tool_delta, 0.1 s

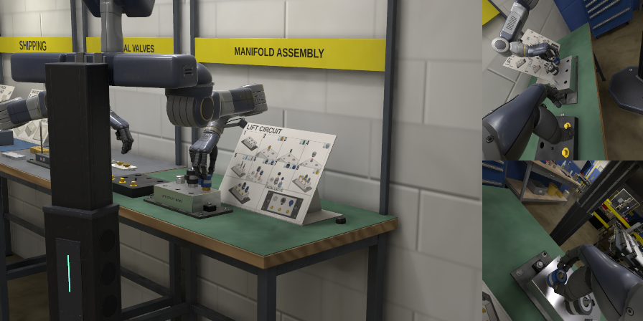R -114 451 2190, -2 100 -8, -48 -8 -87, 27, tips 16 26 124, 24 67 125, 6 68 125, -10 43 56, -22 42 51. L -434 391 2328, 0 100 0, -94 0 35, 50, tips 15 -14 125, 24 -79 125, 7 -79 125, -10 -40 66, -22 -39 60. Base. Camera 571, 0 18 98, 100 0 0

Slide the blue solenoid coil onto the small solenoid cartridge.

R500500500500500500498t500499500i500501500m500501500r500499500l500500500 L500500500500500500499t500500500r500500500l500500500 B500500500
